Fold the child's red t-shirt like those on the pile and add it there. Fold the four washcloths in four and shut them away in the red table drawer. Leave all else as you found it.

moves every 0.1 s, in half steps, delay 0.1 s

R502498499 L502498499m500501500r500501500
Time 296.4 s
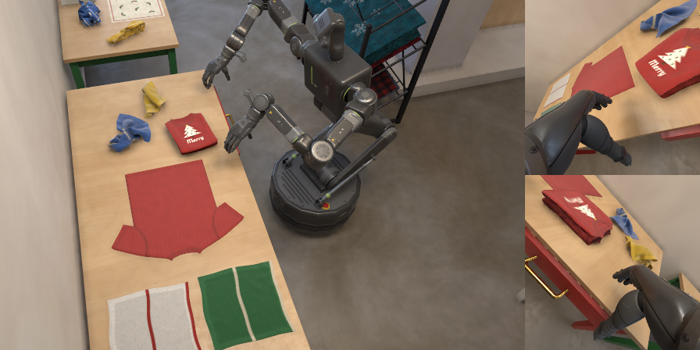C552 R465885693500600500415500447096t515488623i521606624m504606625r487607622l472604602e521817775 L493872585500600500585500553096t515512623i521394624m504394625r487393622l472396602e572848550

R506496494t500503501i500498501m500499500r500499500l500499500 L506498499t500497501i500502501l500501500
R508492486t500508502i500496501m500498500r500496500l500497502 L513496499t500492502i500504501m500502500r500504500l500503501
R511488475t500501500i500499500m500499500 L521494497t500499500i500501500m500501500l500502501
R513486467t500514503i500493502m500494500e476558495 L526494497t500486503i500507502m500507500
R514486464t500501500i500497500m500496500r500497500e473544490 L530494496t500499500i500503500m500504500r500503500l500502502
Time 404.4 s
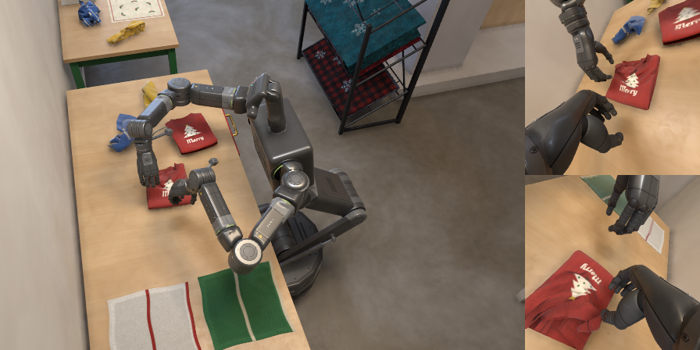C552 R411875538493598520529521407041t515519624i521575625m504575625r487575622l472578610e430837621 L446868506508600496588491454034t515478624i521429625m504429625r487428622l472426609e502835430

R520510511516492504500t500498500i500502500m500502500r500502500l500502500
R518512511517492506500t500493500i500506500m500507500r500507500l501506500
R515512510516494507500t500498500i500502500m500502500r500502500l501501500
R510512508516494507500t500493500i500507500m500506500r500507500l500507500
R505514509515494505500m500505500l500504500
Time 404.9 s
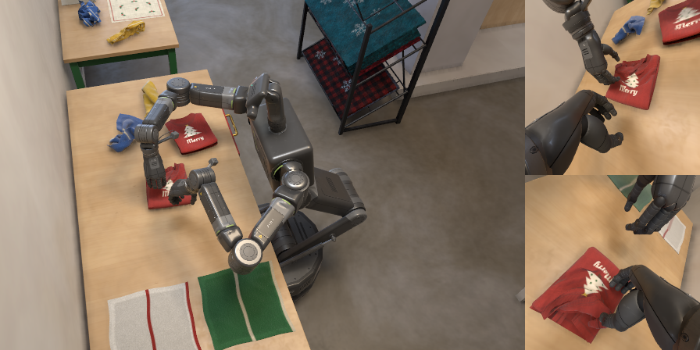C552 R415879541486593534533537413055t515512624i521582625m504582625r488583622l473584609e430835618 L446868506508600496589491454034t515478624i521429625m504429625r487428622l472426609e502835430

R502522508m500504500
R501530509l500501500
R501534509l500501500
R499532510500500500500
R497524511
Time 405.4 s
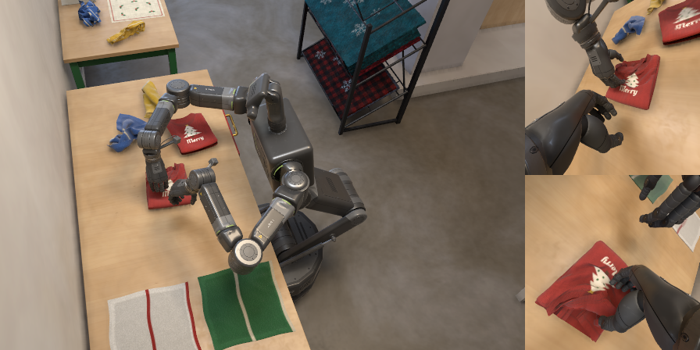C552 R415885543484591539535542416064t515507624i521587625m504587625r488587622l472590609e430838618 L446868506508600496589491454034t515478624i521429625m504429625r487428622l472426609e502835430

R497514515e502500511
R493504520
R491498524
R488498530
R485498534
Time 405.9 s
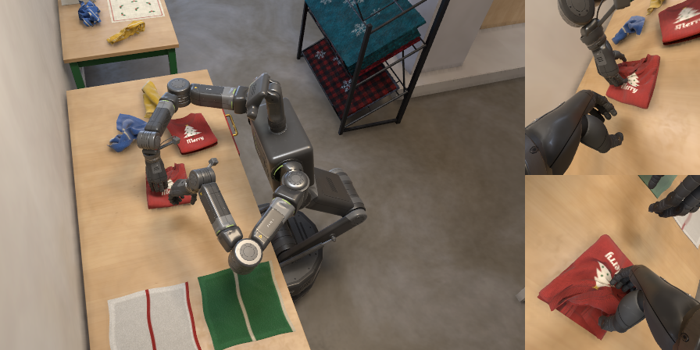C552 R414888547484591539535542416064t515507624i521587625m504587625r488587622l472589609e431838622 L446868506508600496589491454034t515478624i521429625m504429625r487428622l472426609e502835430

R481498539
R481498539
R481498539
R481498539
R483498538
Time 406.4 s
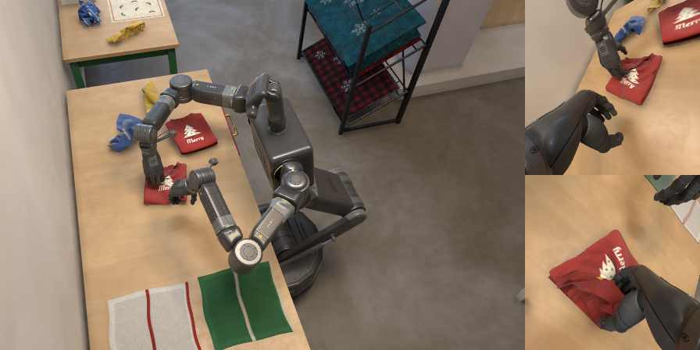C552 R409888556484591539535542416064t515507624i521587625m504587625r488587622l472589609e432839629 L446868506508600496589491454034t515478624i521429625m504429625r487428622l472426609e502835430

R483498538
R485498534
R484498532
R484500532
R484500532
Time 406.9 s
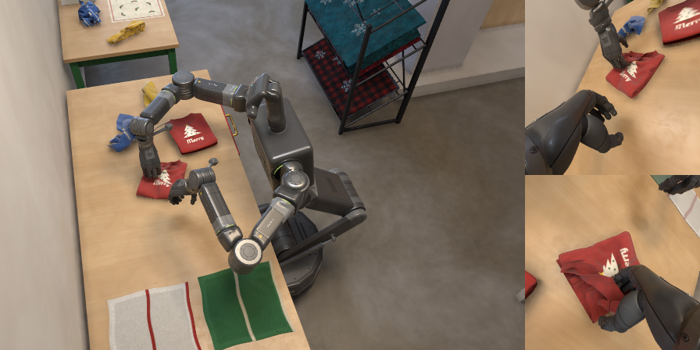C552 R405888564484591539535542416064t515507624i521587625m504587625r488587622l472589609e434839634 L446868507508600496589491454034t515478624i521429625m504429625r487428622l472426609e502835430

R485500534e506494518
R487500533
R485500534
R484500532
R482498533
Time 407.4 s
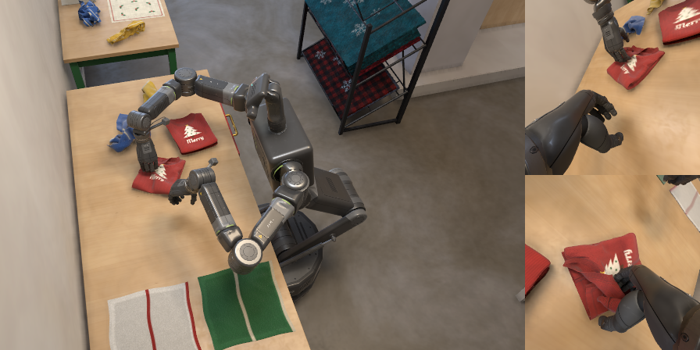C552 R400889573484591539535542416065t515507624i521587625m504587625r488587622l472589609e436839640 L446868507508600496589491454034t515478624i521429625m504429625r487428622l472426609e502835430

R483494535
R483482538
R483470538
R486462527495506499500
R493460511489512497500
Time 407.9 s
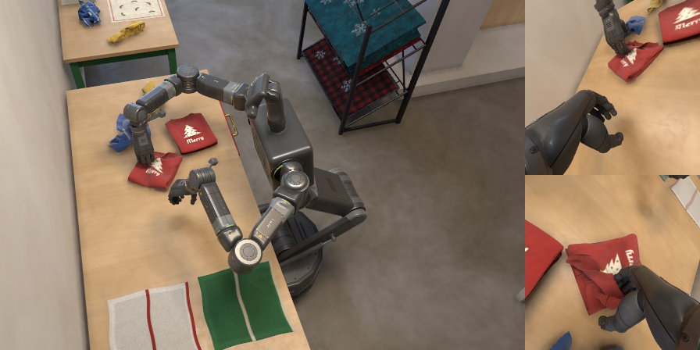C552 R396885582484591538535542416065t515507624i521587625m504587625r488587622l472589609e438837644 L446868507508600496589491454034t515478624i521429625m504429625r487428622l472426609e502835430

R500458500484520496500
R506456490479522496500
R509456481478524494500
R513456474477522493500e507490512
R514462469481520495500
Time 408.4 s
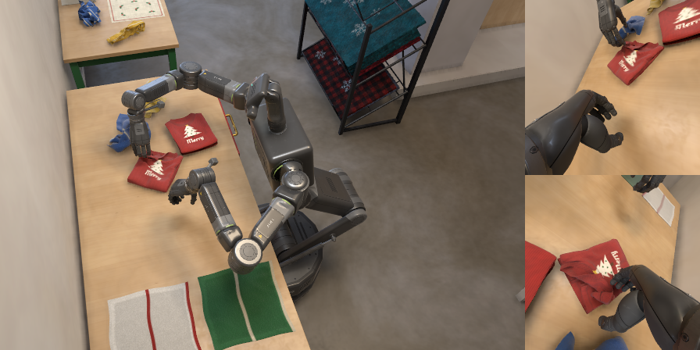C552 R396877581492596527522528407065t515507624i521587625m504587625r488587622l472589609e440836647 L446868507508600496588491454034t515478624i521429625m504429625r487428622l472426609e502835430

R512468472485514497500
R511482482492508498500
R506492494
hold
hold
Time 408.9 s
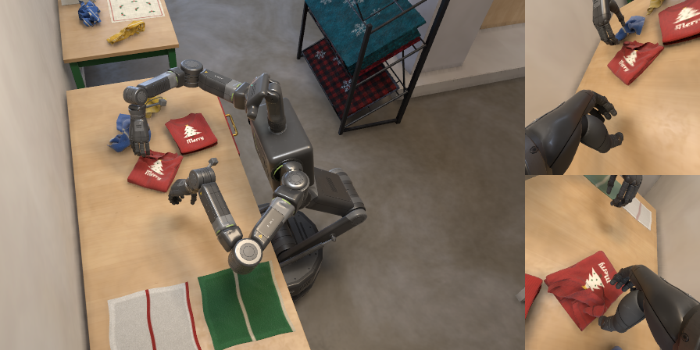C552 R398871575498598517513517402065t515507624i521587625m504587625r488587622l472589609e440835648 L446868507508600496589491454034t515478624i521429625m504429625r487428622l472426609e502835430

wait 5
R511502487498506501500 L507498484502506503500t501499500r500501500l500501500
R521506472494512501500i500499500m500499500r500499500l500499500 L511498468504512507500t500496500i500502500m500503500r500504500l500502500
R532512456491520501500 L520498447508520509500t501495499m500501500l500504500
R538516446489524502500t500502500l500499500 L525498437511526510500t501485497i500507499m500503499r500505500l500505500e592512460
R541522444487526501500t500501500i500499500 L525498432512530512500t500496500i500504500m500504500
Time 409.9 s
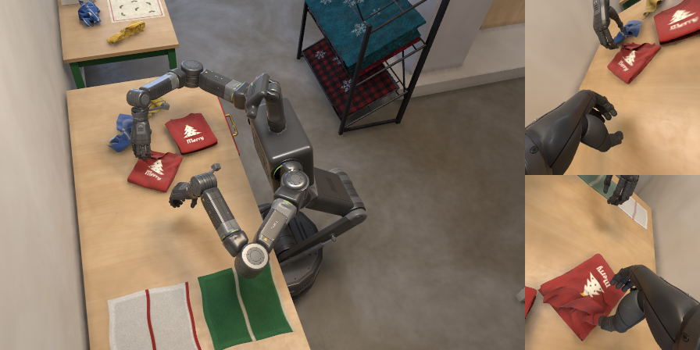C552 R402873569499599513504513401064t515507624i521586625m504586625r488587622l472588609e441837649 L448868500503600499584497446028t515473624i521431625m504430625r487432622l472429609e515838424

R538524450487528501500r500499500l500499500 L523498436513530514500i500504500m500504500r500505500l500505500
R531526459487528501500i500499500m500499500 L520500442511528515500t499501502i500503501m500504501l500505500
R525528467487528501500t500501500m500500501r500498500 L517498450511528515500i500504500m500504500r500505500l500506500
R517528478487526501500t501506500i500497500m500499500 L517498458511528515500t500496500i500505500m500505500
R512528488487524501500t500501500i500499500m500499500 L513498462513528514500t500495500i500505500m500505500r500505500l501504500
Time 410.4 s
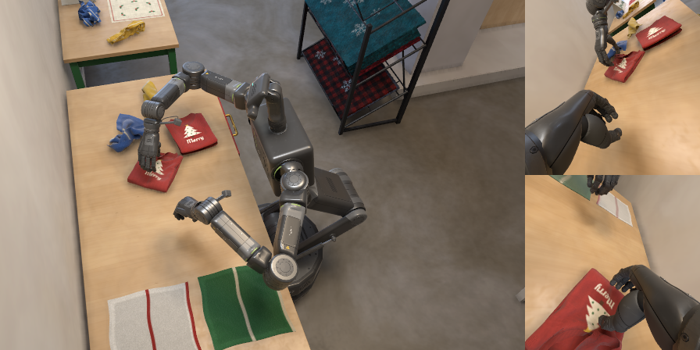C552 R410880558500600503480503402062t515509624i521585625m504586626r488585622l472587609e443841652 L453868486493599510568512427016t515468625i521438625m504437625r487439622l472437610e534840419

R507530496492516502500 L511502468514526513500i500505500m500505500
R504532500 L509504472513522511500t501493498i500503499m500502499r500505500l500504500
R501534502t500499500 L509508476516520512500t502481493i500510497m500505498r500505500l500505500
R501534502e500508500 L507510480515518510500t500496500i500504500m500504500r500505500l500505500
R501530502 L506510487514516508500r500504499l500505500
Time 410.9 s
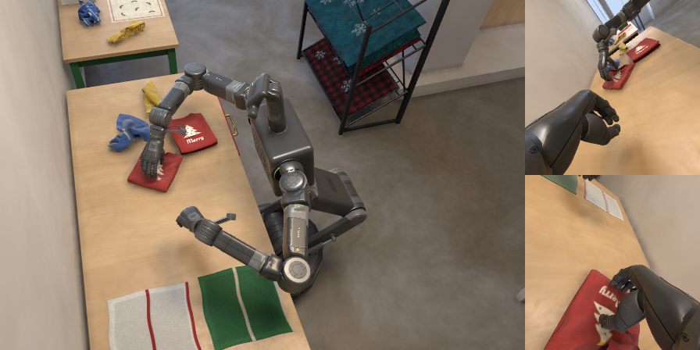C552 R411888556499600498471498404060t515510624i521584625m504585625r488585622l472587609e444844653 L455869479486596524550528418000t516456622i521445624m504443624r487446622l472443610e543843418

R501522502 L505506493508512507500t499503502i500503500m500503501
L503502498505506504500t500498501i500504500m500504500
Lt501493498i500504499m500501499
Lt502481492i499510496m500504498
Lt503476489i499513494m500505497
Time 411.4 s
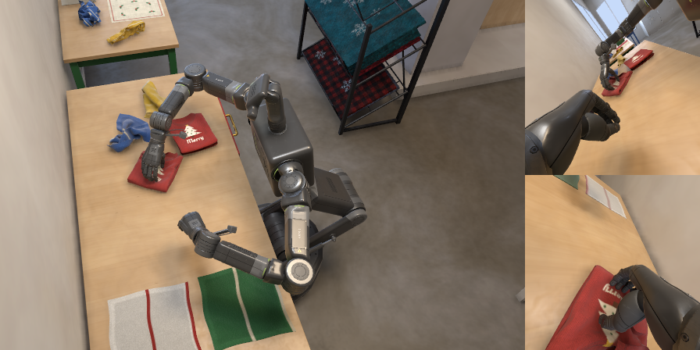C552 R411892556499600498471498404060t515510624i521584625m504585625r488585622l472587609e445845653 L455871478484594530544535417000t515458625i521447626m504448625r487449621l472447610e544844418

Lt502487495i499509497m500503499
Lt501498499i499504499m500500501
Lt501501500i499503499
R501498502
Li500502499
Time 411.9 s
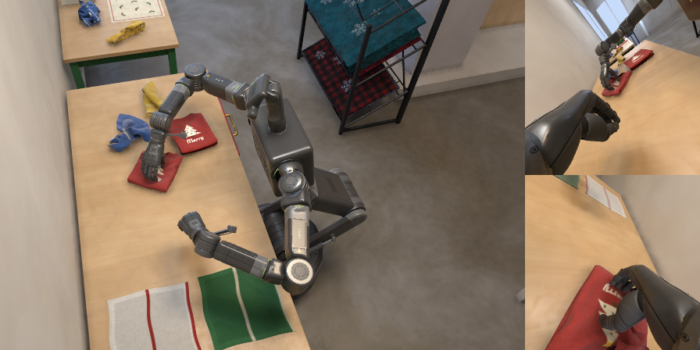C552 R411892556499600498471498404060t515510624i521584625m504585625r488585622l472587609e445845653 L455871478484594530544534417000t514457624i522448626m504448625r487449621l472447610e544844418

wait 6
Li499503499
hold
R501500502
hold
R501504502
R501506502
R503508501
R502508499
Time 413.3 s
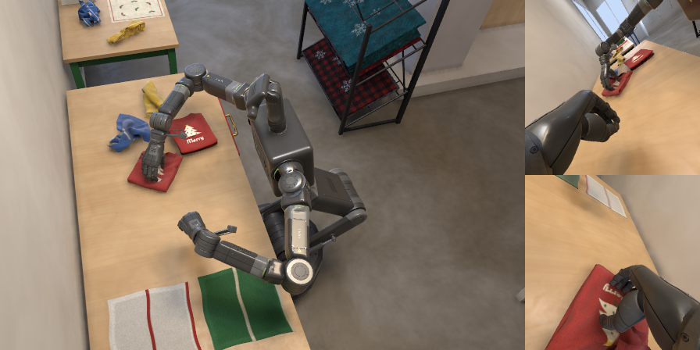C552 R411893557499600498471498404060t515510624i521584625m504585625r488585622l472587609e445845654 L455871478484594530544534417000t515457624i521447626m504448625r487449621l472447610e543844418

R502508499
R501506502
hold
R501500502
hold
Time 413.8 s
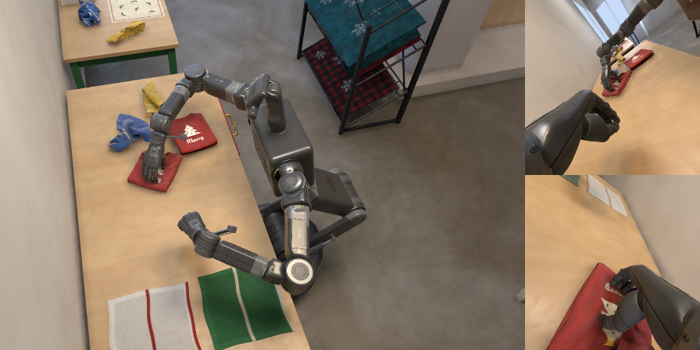C552 R411895557499600498471498404060t515510624i521584625m504585625r488585622l472587609e445846653 L455871478484594530544534417000t515457624i521447626m504448625r487449621l472447610e543844418

hold
hold
hold
Li500502499
hold
Lt500498499
Rt500499500
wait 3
R501500502500498500500t501500500
R503502501
R508502493500494500500
R514500487500490500500 Lt501497500i500503500
R522498478500486500500
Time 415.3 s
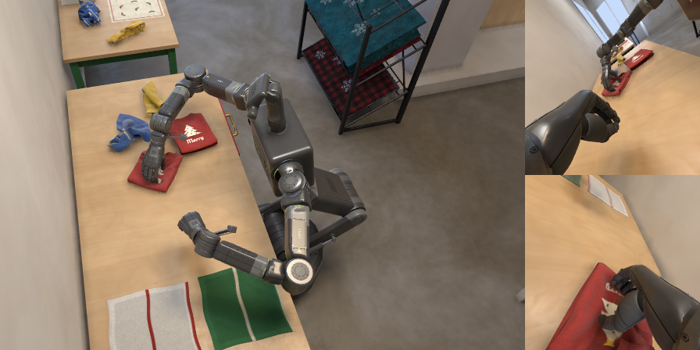C552 R411895556499600498474498403061t515509624i521584625m504585625r488585622l472587609e444847652 L455871478484594530544534417000t514457623i521447625m504448625r487449621l472447610e543844418

R527498470500486500500 Lt501497499
R534498464500486500500t500500501 Li499503499
R535498461500488500500
R537498460500488500500
R538498462500486500500i500499500r500499500l500498500e485500470
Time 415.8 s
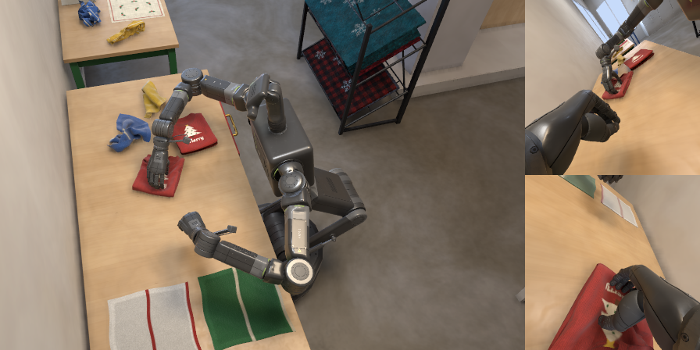C552 R418895548500600499485499401061t515508625i521584625m504585625r488585622l472587609e441848647 L455871478484594530544534417000t514457623i521448626m504448625r487449621l472447610e543844418

R537498464499484498500t500508499i500495500m500498500r500494500l500494500e486498471
R533498469499484498500t501517498i500491499m500495499
R531500470500482500500t502526496i500487499m500493499l500496500
R530498471498480501500t501517497i500489499m500492499r500494500l500494500
R531498473498478501500t500506499m500493500r500491500l500492500
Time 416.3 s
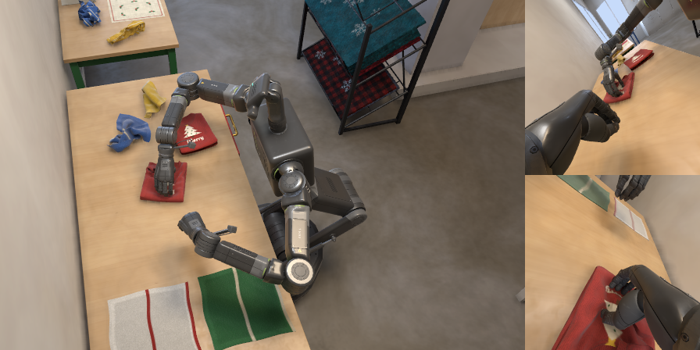C552 R426895540500600499497499400039t516523623i521576625m504580624r488579622l472581609e438848641 L455871478484594530544534417000t514457623i521448626m504448625r487449621l472447610e544844419

R532498475500478500500t499498501i500496500m500493500r500490500l500490500
R532498475500478500500t499496502r500492500l500493500
R532498475500478500500t499496501r500495500l500495500
R532498475500478500500i500500501m500498501r500496500l500496500
R533498476500478500500t500498500
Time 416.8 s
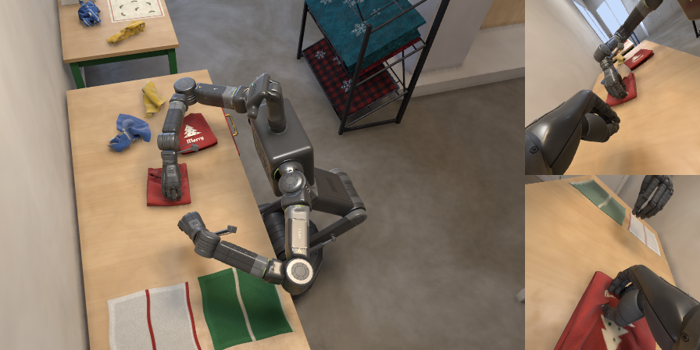C552 R433895533500600499516499401027t515527624i521567624m504570624r488567622l472569609e435849634 L455871477484594530544534417000t514457623i521448626m504448625r487449621l472447610e544844419

R533498476500478500500r500498500l500498500
R533500476500478500500m500499500r500498500l500498500
R533498476499478498500
R532498479499480498500
R528498484500484500500
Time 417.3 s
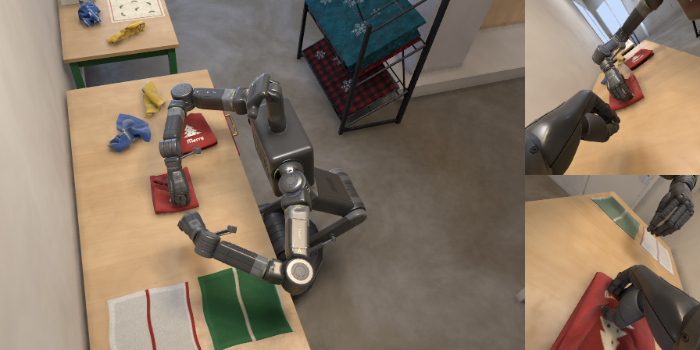C552 R441895527501600499534499406028t515525624i521567625m504568625r488564622l472566609e433851626 L455871477484594530544534417000t514457623i521448626m504448625r487449621l472447610e544844419

R521500488498488501500t500499500e495498480
R511498496498492501500
R504498500
hold
Li500502499
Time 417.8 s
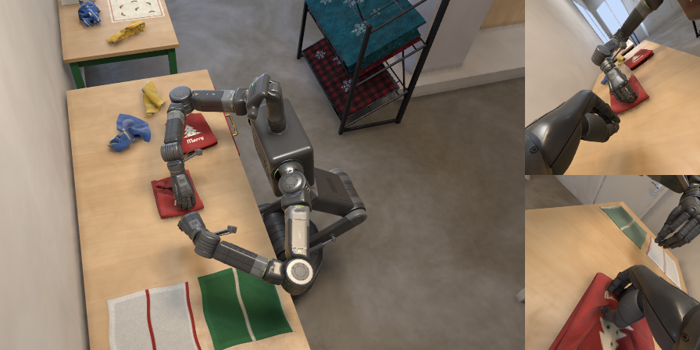C552 R445895524501600498543498410029t515524624i521567625m504568625r488563622l472565609e432851623 L455871477484594530544534417000t514457623i521448626m504448625r487449621l472447610e544844418

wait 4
Rt500499500i500502500m500502500r500502500l500502500 L499500503
R501496502i500503500r500505500l500505500 L499500505
R501494502t500493500i500509500m500509500r500513500l500513500 L494504510500502500500
R501490502t500497500i500505500m500504500r500509500l500508500 L488506516
R499484505503502501500t500494500i500508500m500507500r500509500l501509500 L482510524
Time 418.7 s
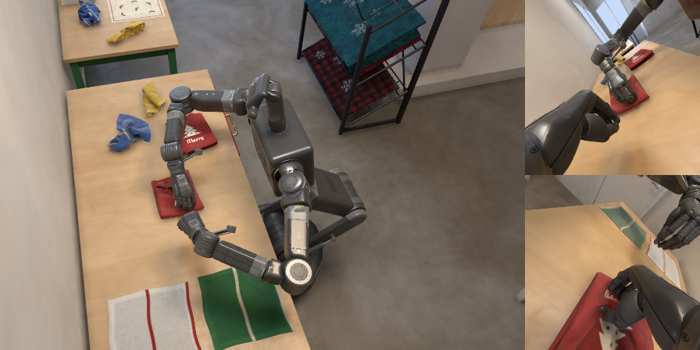C552 R445894524501600498543498410039t515520624i521574625m504574625r488574622l472576610e432850622 L454872479484594531543535417000t514457623i521447626m504448625r487449621l472447610e542845419

R494474510t500498500i500504500m500502500r500503500l501503500 L476512530503502501500
R487464517504504502500i500502500 L468516540e455514506
R480456525504504502500t500502500i500497500m500498500r500498500l500499500 L461520548504504502500e447516508
R475454529505504501500t500507500m500499500r500495500l500495500 L460522554
R471454533505504501500t500502500i500499500m500499500r500497500l500500499 L460522551502504503500
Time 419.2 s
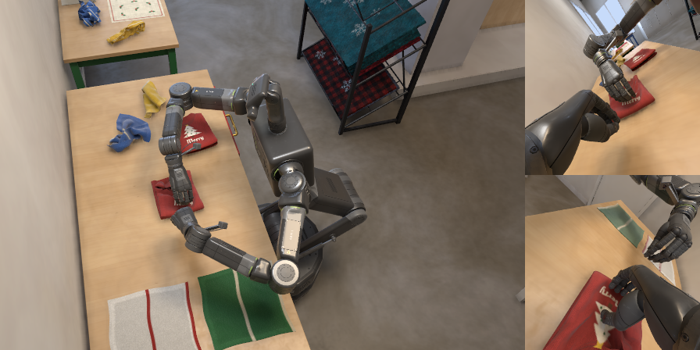C552 R441886528499600502540502409040t515520624i521575625m504575625r488575622l473577610e432845625 L446876488484593533541537416000t514457623i521447626m504448625r487449621l472447610e530849420

R466460534506504503500t500504500i500498500m500499500r500496500l500496500 L464524546504504502500i500503499
R462464534507504505500t501513498i500492499m500495499r500499500l500498500 L468524544504504502500
R454466536509506504500t500501500i500497500m500496500 L469526541503504501500
R449468539508506502500t500507499i500496500r500499500l500498500e504472514 L470526540501504502500
R442470543508506502500t499495502i500501501m500500501 L472526539501504502500
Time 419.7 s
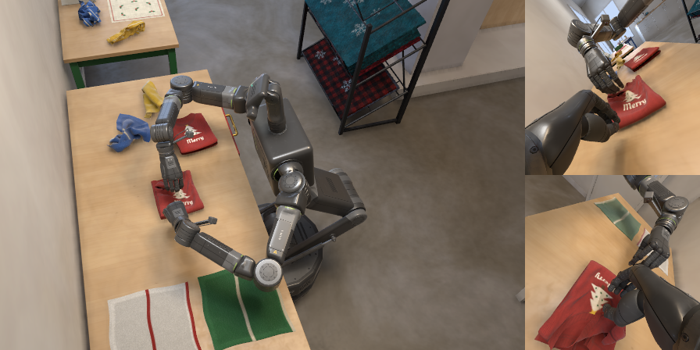C552 R430878536497600508536509407029t515527623i521570625m504571625r488572622l473574609e432839629 L437883499485592536537539416000t514457623i522447626m504448625r487449621l472447610e519855425

R438474545506504503500t500500501i500499500r500498500l500498500 L474526538501504502500
R446478538506504503500t501507499i500495499m500497500 L479522531503502501500
R459484529t500498500i500499500m500498500 L484516521503502501500
R479490515504502502500 L493506511
Ri500503501
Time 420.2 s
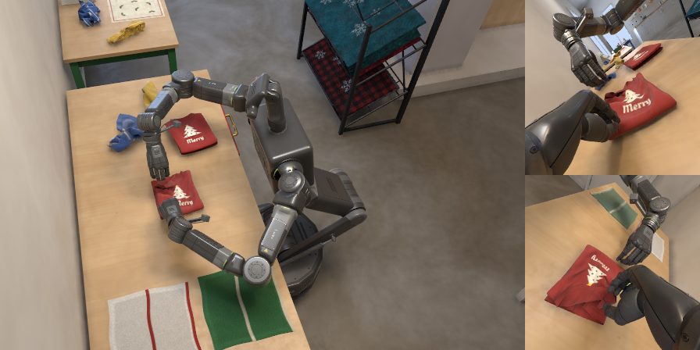C552 R418873545496599513533513407027t515527624i521568625m504570625r488570622l473572609e433836632 L432888506485591538535541416000t514457623i522447626m504448625r487449621l472447610e512859428

hold
L503498501
hold
R504500495500498500500t500502500i500498500m500499500r500499500l500499500 L501500502
R510502485499494498500t501508499i500495499m500498500 L500502504501500502500
R520506470496490498500t500504500i500496500m500495500r500496500l500496500 L500504507
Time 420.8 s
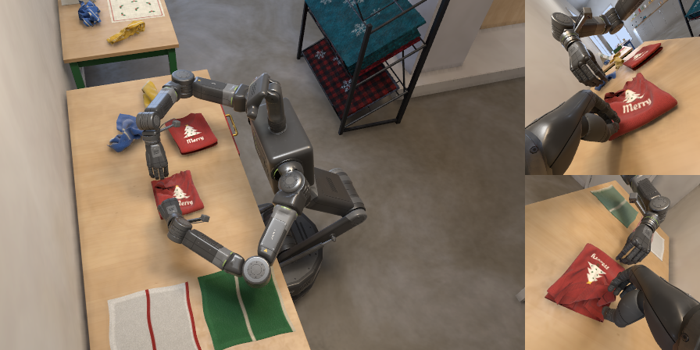C552 R419873544495599513534514407029t515525624i521568626m504569625r488569622l472571609e433836631 L432888506485591538535541416000t514457623i522447626m504448625r487449621l472447610e512859429

R526510457496484498500t501510498i500494499m500497499 L499506510504500502500
R530514452495480499500t500499501i500499500m500498500l500498500 L498508513504500502500
R528518453495480499500t500499500i500499500r500496500l500496500e490510459 L500510512505500501500
R525518460495480499500t500507498i500495499m500497500r500494500l500494500 L499510510505500501500
R520518467496480498500t499500500i500499500m500498500r500497500l500498500 L500508507505500501500
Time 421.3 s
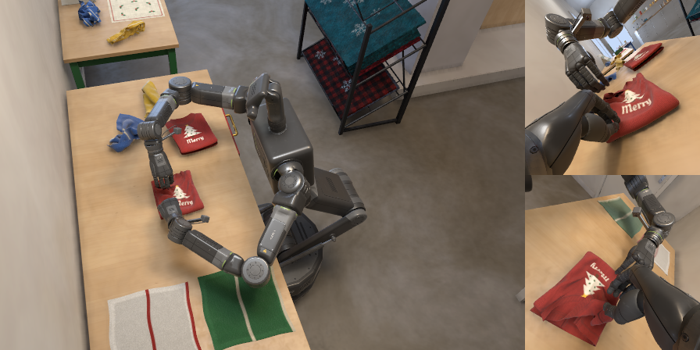C552 R424877533496600509547510412019t515530624i521564625m504565625r488564622l472566609e431839622 L431891508484590541534544417000t514457623i522447626m504448625r487449621l472447610e512862430

R515518478496482498500t499502501i500496500m500495500r500495500l500495500 L499506505504500502500t502483494i498510496m500504498r500505500l500504500
R509520488496486498500 L500508504t504470486i498518492m501508496
R504522495497490499500t500502500i500496500m500495500 L500508504501500502500t506465480i498522489m501509495
R503524498t501503499i500499500m500499500 L502508503
R503526501t502515496i500494498m500497499 L501506502
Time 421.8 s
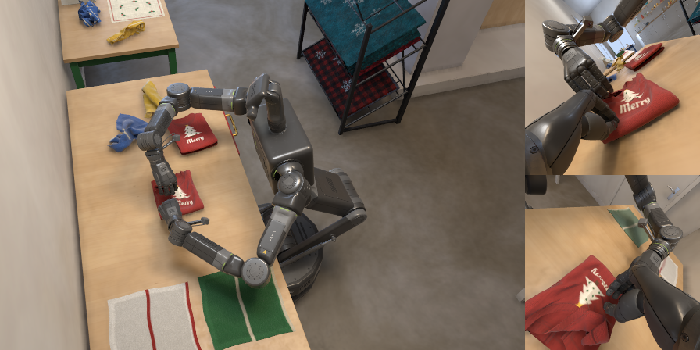C552 R427882529496600506557507418011t515533624i521559625m504560625r488558622l472560610e430842618 L431893509483589543534546418000t513452622i519446626m504448625r487453621l472451610e512864430

R503526501t500501500i501500500m500499500 L501506502
R501528502t501510497i500494498m500496499 L501506502e498498501
R501530502t499494502i500502501m500499500 L501508502
R501528502t500504499i499499500 L501506502
R503522501t499494502i500503501m500501501 L502506503
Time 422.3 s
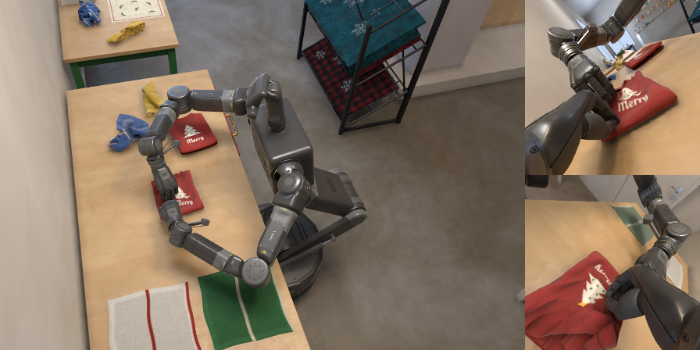C552 R427889529496600506558507419000t516542622i521555624m504556624r488558622l472560609e431846618 L431895509482588543534547418000t513451622i520447626m504448625r487453621l472451610e512864431

R503514501
hold
hold
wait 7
R497498506
R493498511
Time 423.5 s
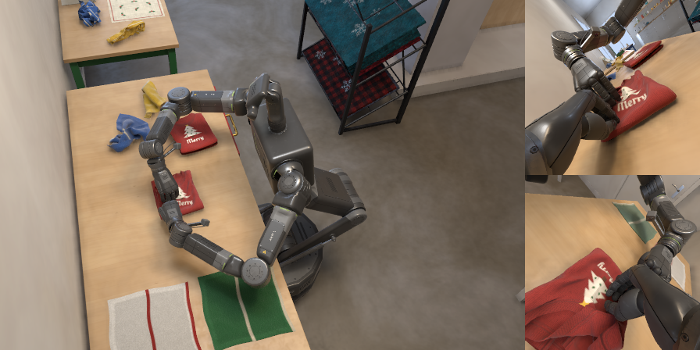C552 R427892529496600506558507419006t515536624i521557625m504557625r488558622l472560609e431848618 L431896509482588543534547418000t513451622i520447626m504448625r487453621l472451610e512865431

R488498519
R485498522
R483498526
R483498526
R483498526
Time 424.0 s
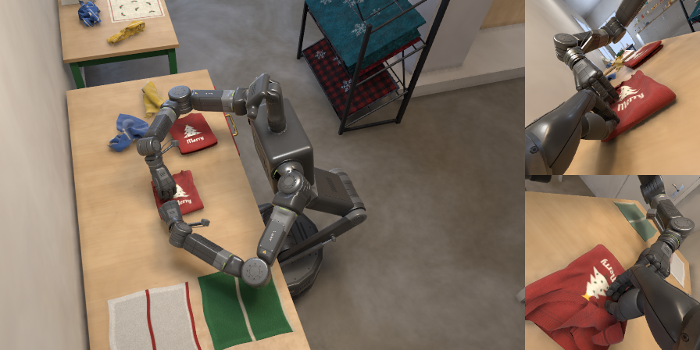C552 R424892533496600506558507419006t515536624i521557625m504557625r488558622l472560609e432848622 L431896509482588543534547418000t513451622i520447626m504448625r487453621l472451610e512865431

R485498525e503494517
R485498525
R483498526
R483498526
R483498526
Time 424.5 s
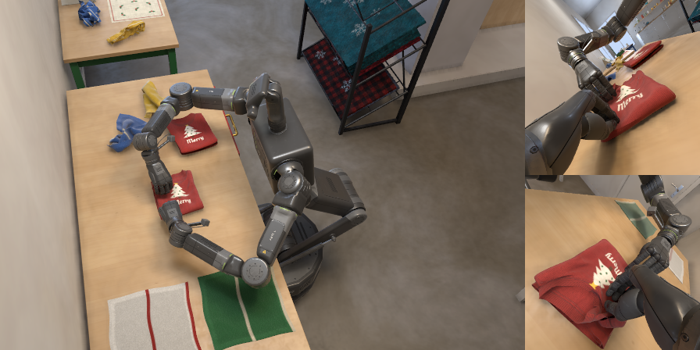C552 R419892539496600506558507419006t515536624i521557625m504557625r488558622l472560609e433847626 L431896509482588543534547418000t513451622i520447626m504448625r487453621l472451610e512865431

R485498525
R485498525
R487498521
R490498515
hold
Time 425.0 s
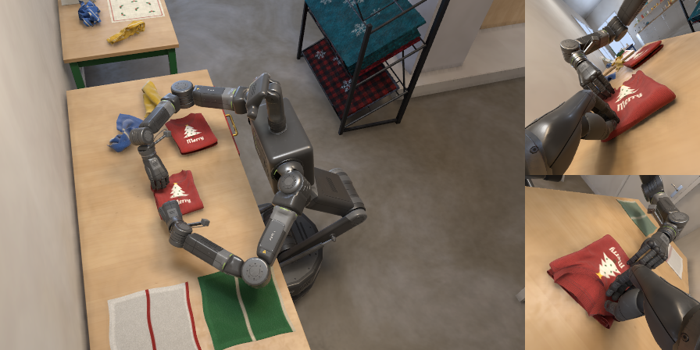C552 R415892545496600506558507419006t515536624i521557625m504557625r488558622l472560609e433847629 L431896509482588543534547418000t513451622i520447626m504448625r487453621l472451610e512865431

hold
R501498502
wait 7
R498498504
R491498508
R485498514
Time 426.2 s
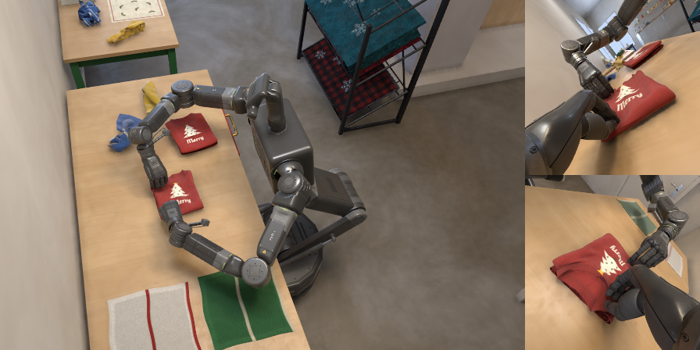C552 R414892546496600506558507419006t515536624i521557625m504557625r488558622l472560609e433847629 L431896509482588543534547418000t513451622i520447626m504448625r487453621l472451610e512865431

R480500517
R478498518
R477498516
R477498516
R475498517
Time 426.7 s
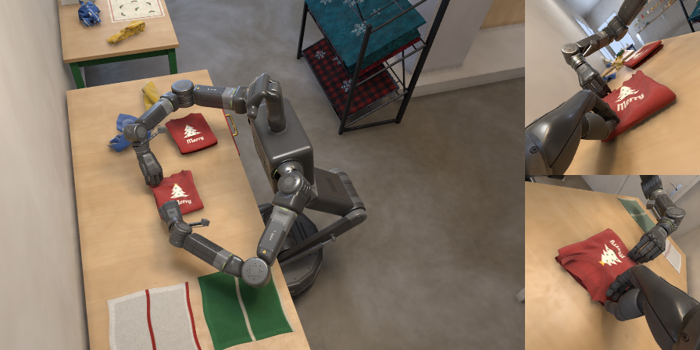C552 R409893550496600506558507419006t515536624i521557625m504557625r488558622l472560609e434847630 L431896509482588543534547418000t513451622i520447626m504448625r487453621l472451610e512865431

R473498518
R475498517
R481498518e498492501
R483496519t500498501i500502501m500502500r500502499l500502500 Lt507471482
R485490518 L502490499496496498500t505479488i499516492m501506496r500497501l500498500
